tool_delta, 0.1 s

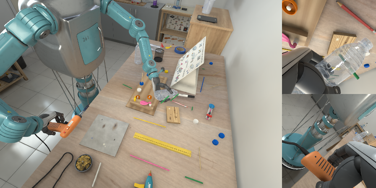R -359 613 349, 11 99 5, 13 -7 99, 39, tips 16 19 124, 21 73 125, 4 74 125. L 202 581 558, 69 -9 -72, 25 -90 35, 29, tips 14 -23 124, 20 -67 125, 4 -68 125. Base. Camera 1471, 5 72 70, 100 -7 0

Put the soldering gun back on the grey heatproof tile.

R480493524496503500485t502521495i500487497m500492497 L500500500500500500485t502483496i500513496m500505499
